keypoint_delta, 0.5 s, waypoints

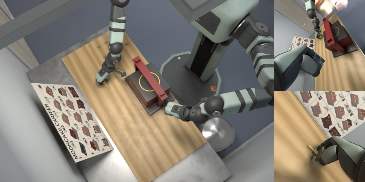R -218 1327 513, 0 100 0, -83 1 -55, 16, tips 12 19 104, 13 59 105, 5 37 63, -8 34 56. L 124 1111 287, 0 100 -1, 87 0 -49, 0, tips 18 -37 68, 14 -40 105, 6 -37 62, -9 -34 56. Base. Camera 1351, -3 94 33, 100 3 0

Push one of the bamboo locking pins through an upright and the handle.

R500500500493500495507500504t500507500i500496500m500500499r500500500 L501500499t500499501i500499500m500500500r500500500 B500500500
